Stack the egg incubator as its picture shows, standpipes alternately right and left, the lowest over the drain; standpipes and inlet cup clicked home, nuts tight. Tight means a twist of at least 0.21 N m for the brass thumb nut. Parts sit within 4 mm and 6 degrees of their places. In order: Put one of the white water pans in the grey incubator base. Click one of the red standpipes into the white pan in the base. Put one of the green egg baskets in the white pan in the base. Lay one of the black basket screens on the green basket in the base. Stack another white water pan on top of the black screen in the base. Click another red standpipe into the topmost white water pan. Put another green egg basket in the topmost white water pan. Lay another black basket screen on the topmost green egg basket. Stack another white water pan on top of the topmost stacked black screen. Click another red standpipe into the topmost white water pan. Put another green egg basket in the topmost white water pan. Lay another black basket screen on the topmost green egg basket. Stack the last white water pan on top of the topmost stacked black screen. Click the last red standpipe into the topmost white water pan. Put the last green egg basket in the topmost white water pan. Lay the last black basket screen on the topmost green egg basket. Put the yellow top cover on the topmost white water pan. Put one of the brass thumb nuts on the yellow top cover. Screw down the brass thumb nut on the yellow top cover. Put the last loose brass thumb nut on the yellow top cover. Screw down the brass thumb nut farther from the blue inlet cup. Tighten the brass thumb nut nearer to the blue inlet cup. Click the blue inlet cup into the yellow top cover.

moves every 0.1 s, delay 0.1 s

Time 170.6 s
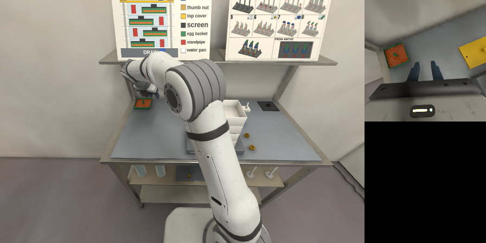C543 R463604415517580557596500471030e507538311 E501543

R459523531501489500500
R460525531498489501500
R464529531496489501500
R469532531494489501500
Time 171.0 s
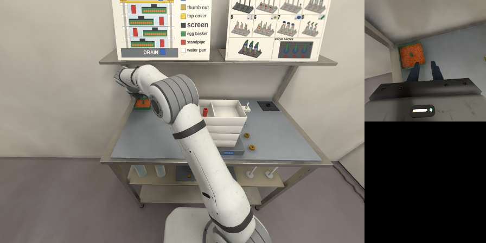C543 R446613427509580559599499485030e496552323 E501543

R478533527492490501500
R488530522492492502500
R496520513495496501500
R499509506498498501500
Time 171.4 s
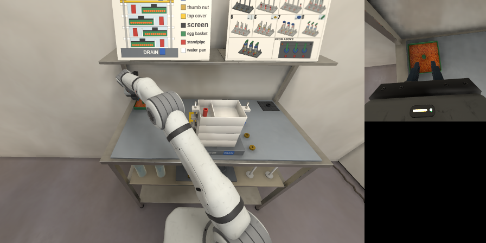C543 R439625436502586552600499497030e492566332 E501543

hold
hold
R501500500
hold
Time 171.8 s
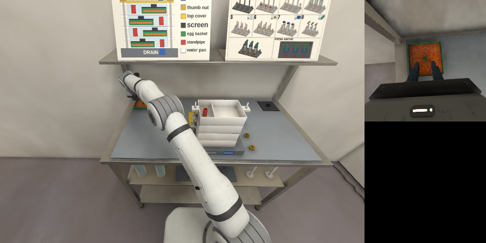C543 R438627438501586550600500499030e492569334 E501543

hold
hold
R500505507
R500511513500499500500
R501517515
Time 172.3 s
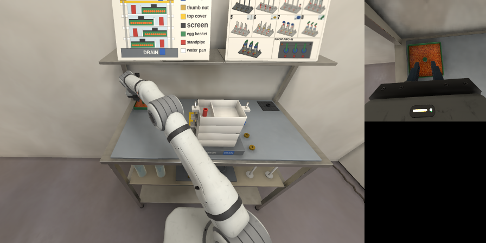C543 R438629441500586550600500499030e492572336 E501543

R501516511
R501511507500500500500
R500507504
hold
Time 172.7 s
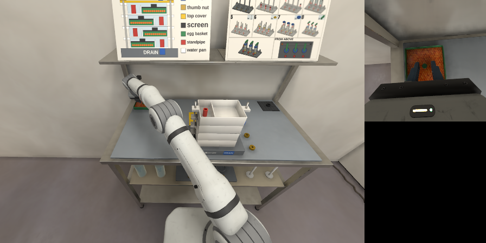C543 R439634444500587550600500500030e491578339 E501543

hold
hold
R500499500500500500470
hold
R500500500
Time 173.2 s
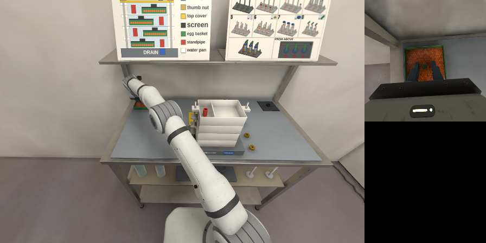C543 R439634444500587550600500500028e491578339 E501543

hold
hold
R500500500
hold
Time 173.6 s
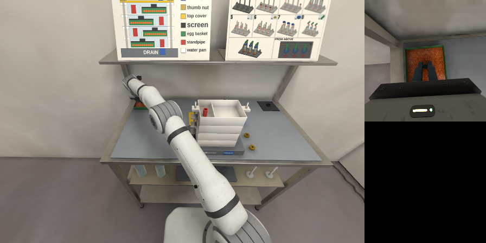C543 R438634444500587550600500500012e491578339 E501543

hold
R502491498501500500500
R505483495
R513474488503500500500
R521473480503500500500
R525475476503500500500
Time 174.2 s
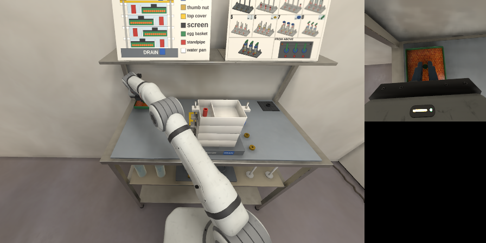C543 R442628441500585552600500500014e495565333 E501543

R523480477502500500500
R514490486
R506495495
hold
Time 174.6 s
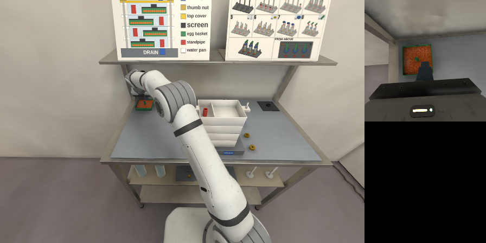C543 R449621434500584555600500500000e500553327 E501543

hold
R491505503499500500508
R482510507497500500530
R479515509496500500500
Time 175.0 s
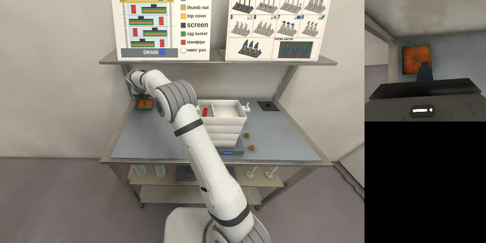C543 R447622435500584554600500500000e498557329 E501543

R484514507497500500500
R491509504498500500500
hold
R499501501
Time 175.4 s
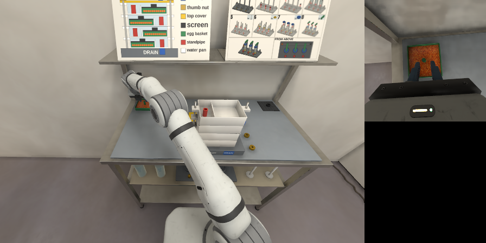C543 R442627437500587550600500500030e494565333 E501543

hold
hold
hold
hold
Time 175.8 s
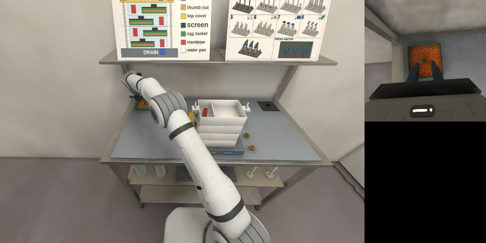C543 R442627437500587550600500500030e494565333 E501543

R500507504
R499514508
R499518511
R499515510
R500511506
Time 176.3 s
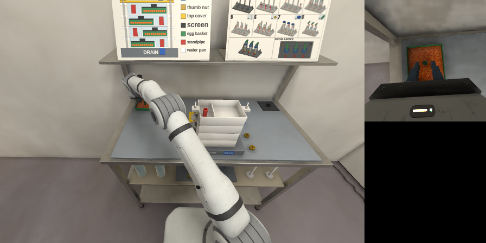C543 R441632440501587550600500499030e493571336 E501543

R500507503
R500502501
hold
R500499500500500500470
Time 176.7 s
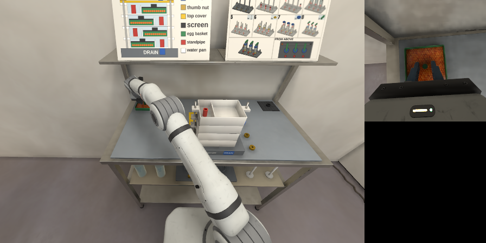C543 R441635442500587550600500499030e493572337 E501543

hold
hold
hold
hold
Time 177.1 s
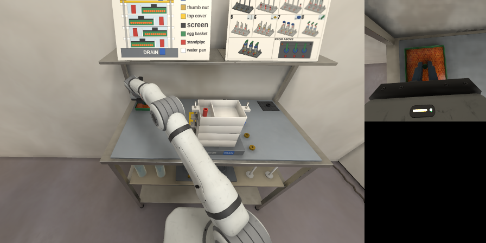C543 R441635442500587550600500499012e493572337 E501543

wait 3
R500490500501500500500
R502481498
R508474493502500500500
R515475487503500500500
